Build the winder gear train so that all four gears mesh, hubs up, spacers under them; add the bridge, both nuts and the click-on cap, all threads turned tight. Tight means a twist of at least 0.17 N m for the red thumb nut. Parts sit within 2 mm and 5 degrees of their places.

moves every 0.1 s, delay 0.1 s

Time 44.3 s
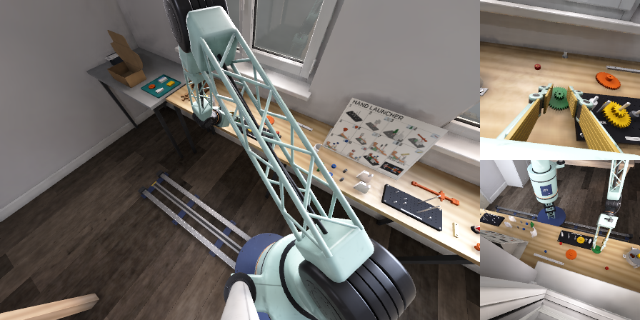C558 R499698460549555567580500441040e479540368

R500500500
R500500500500500500460
hold
R500500500
hold
hold
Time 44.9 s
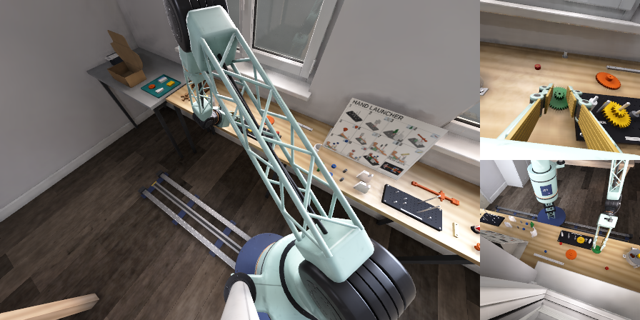C558 R499697460549555567581500441028e479540368

hold
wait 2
R500492500
R500481500
R500464500
R502454498
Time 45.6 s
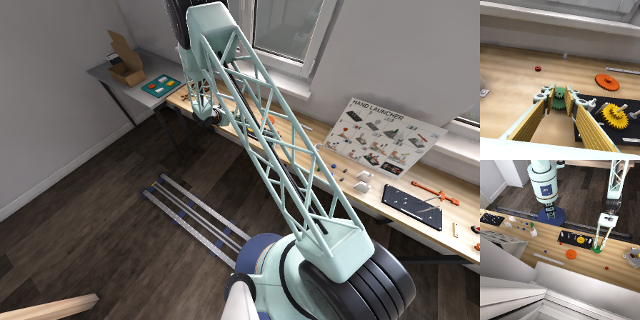C558 R499692460549555568581500441027e481534365

R510452490
R520459480
R530475470
R536489463500500499500
R539500461
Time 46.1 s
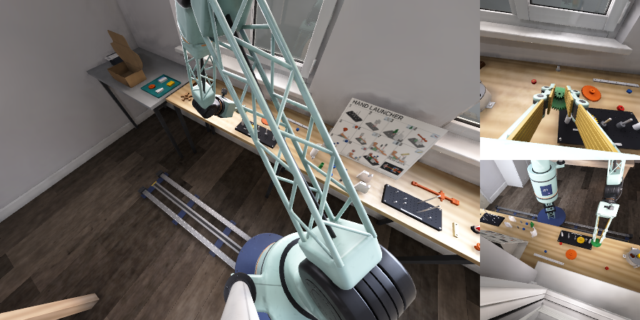C558 R508672451547556568582501442027e490513357

R540504460
R539505461
R538506463499502499500
R532509469
R523512477
